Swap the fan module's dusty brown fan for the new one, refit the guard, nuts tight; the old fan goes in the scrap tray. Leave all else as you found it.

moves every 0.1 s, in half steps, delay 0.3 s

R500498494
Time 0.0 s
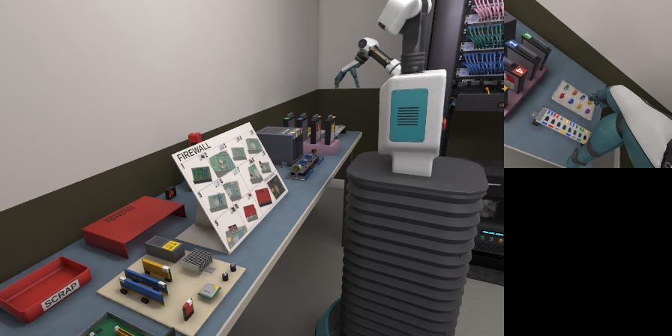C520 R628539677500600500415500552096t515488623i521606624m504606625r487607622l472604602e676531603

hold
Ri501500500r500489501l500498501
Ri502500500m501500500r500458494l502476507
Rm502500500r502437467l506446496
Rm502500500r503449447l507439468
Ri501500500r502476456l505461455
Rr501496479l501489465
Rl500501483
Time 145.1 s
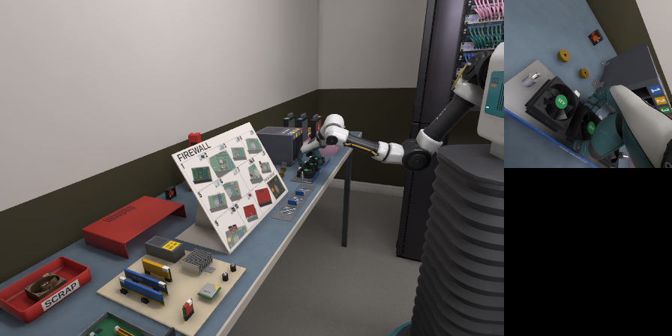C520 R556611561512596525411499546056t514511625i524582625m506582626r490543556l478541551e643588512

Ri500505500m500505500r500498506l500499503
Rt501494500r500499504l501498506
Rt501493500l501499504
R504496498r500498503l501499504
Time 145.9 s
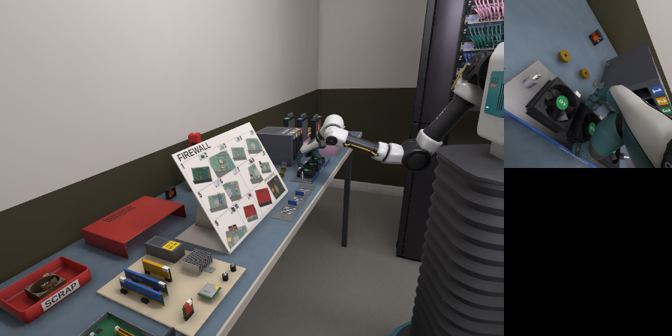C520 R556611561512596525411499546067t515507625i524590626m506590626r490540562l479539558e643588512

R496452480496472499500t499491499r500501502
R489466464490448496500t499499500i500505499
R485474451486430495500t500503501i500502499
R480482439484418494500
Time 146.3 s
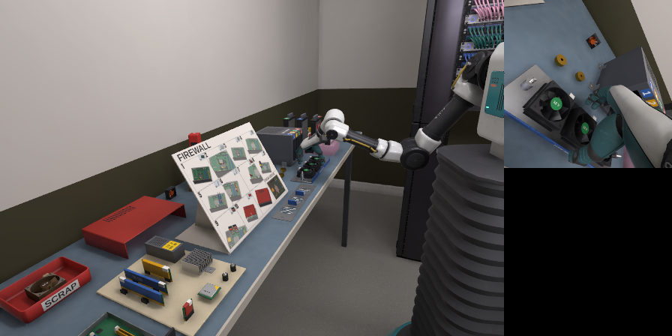C520 R556603559511596524409500541095t516489623i524599626m506599626r490539565l478539560e641587514

R476488430483414495500t500501501
R473492422483412495500
R471496412483412495500
R463500397483414495500
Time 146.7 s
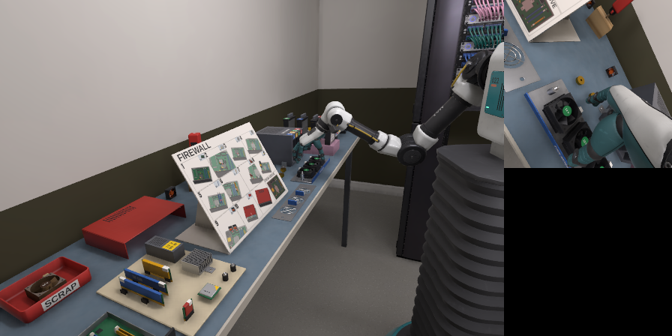C520 R552600549504598519400506492094t515491624i523598627m506602626r490540566l479539560e640584521

R460504386483420495500
R455506374484430497500
R455508371487444496500
R455512371491460498500
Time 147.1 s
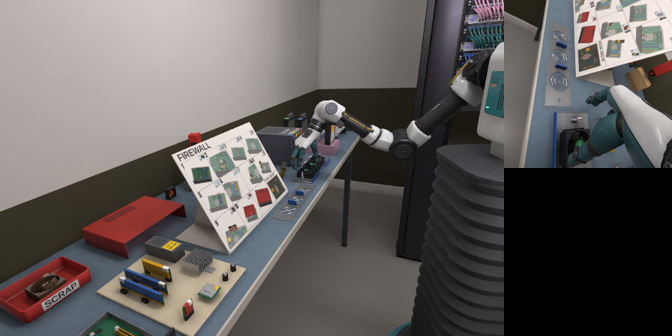C520 R545600531500600509423505436093t515492624i523598627m506602626r490540566l479539560e628578516

R459514380496476499500
R466516400497488500500
R476514428
R486512455
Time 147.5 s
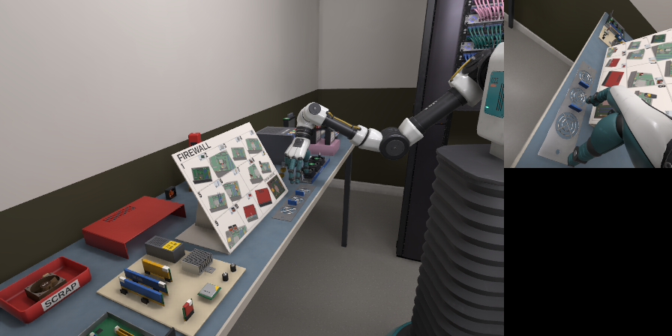C520 R535603505500600501451501413093t515492624i523598627m506602626r490540566l479539560e616573500

R493510475
R498504490
hold
hold
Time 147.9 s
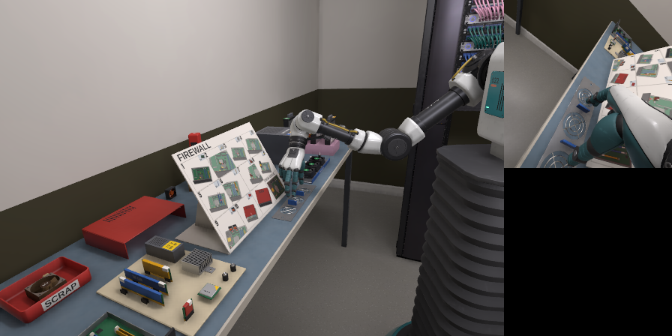C520 R531606491501600500454500411093t515492624i523598627m506602626r490540566l479539560e613571493

R503514500501498501500
R504528501t500506500i501501498m500495499
R504532501500498500500t500511500i501495498m500489499
R503524500i500493499m500490500
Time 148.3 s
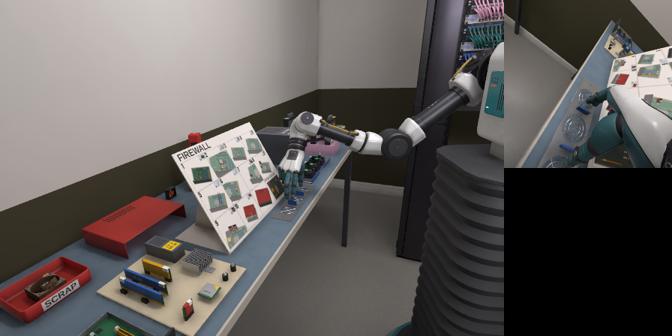C520 R530608491500600500454500411093t515492624i523598627m506602626r490540566l479539560e613571493

Rt500504500i500497500
R504504498t500507501i500498501r500500499
Rt501521501i499491501m500490499r500500497l500500498
Rt502535499i499484501m500483499l501500497
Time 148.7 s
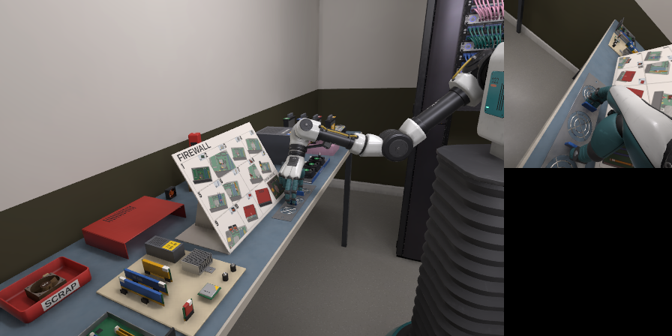C520 R530613491500600500455500411081t515499624i524595625m506594625r490540566l479539560e614572493

Rt502538497i499482501m500481498r500500497
Rt502539496i499480500m500480498r500500497l501501497
Rr500500497
R501488499r500500497l500500498
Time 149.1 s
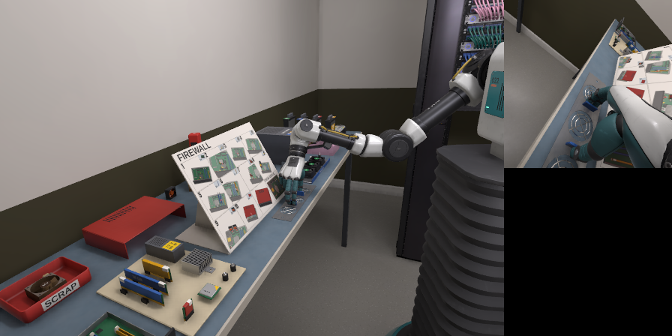C520 R531613491500600500455500411078t515501625i524594626m506594625r490540563l479539557e614572493

R501470499r500500497l500500498
R505444507
R511426521r500501497l500501498
R521422548
